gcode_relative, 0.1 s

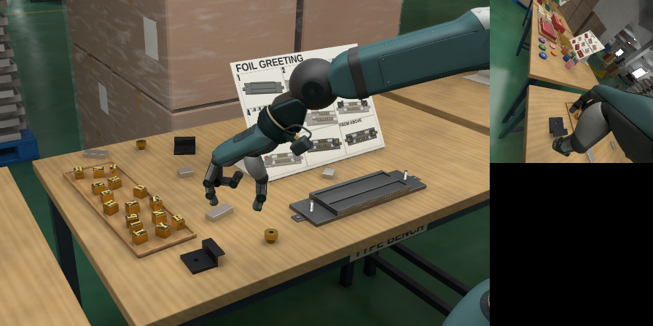R 474 257 1014, 3 -1 -100, 85 53 2, 38, tips 15 9 124, 16 82 125, 6 44 74. Base. Camera -53 817 1450, 60 -67 -43, -74 -67 1

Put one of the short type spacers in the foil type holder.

G91 G1 X6.0 Y-24.7 Z-3.3 A-0.9 B-1.5 C-0.4 S24.8
M100 (thumb) 0.0 2.4 -0.1
M100 (index) 0.0 1.6 -0.2
